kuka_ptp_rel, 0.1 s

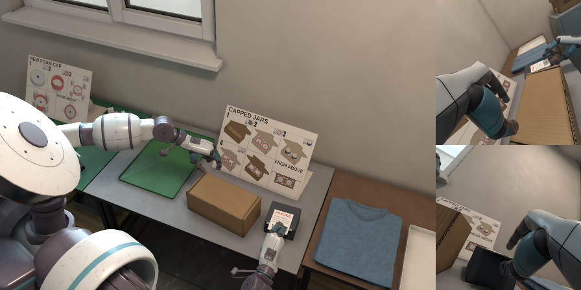R joints 29 45 -56 92 -93 -44 147, 699 -211 80, 86 26 -44, 47 -3 88, 15, tips 22 33 154, 23 83 154, 9 55 93. L joints 64 50 -65 97 83 -35 -22, 724 136 186, 16 -23 -96, -56 78 -28, 26, tips 21 -26 153, 22 -90 155, 9 -54 93. Torso joints 542. Base. Camera -129 -640 1376, 56 48 -68, 63 -77 -2

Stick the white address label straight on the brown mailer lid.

R: GRIP(14.3)
R: SET_thumb({thumb_x 0.0, thumb_y 1.5, thumb_z 0.0})
L: PTP_REL {A1 -0.01, A2 -0.03, A3 0.01, A4 -0.09, A5 0.10, A6 -0.01, A7 -0.11}
L: GRIP(25.8)
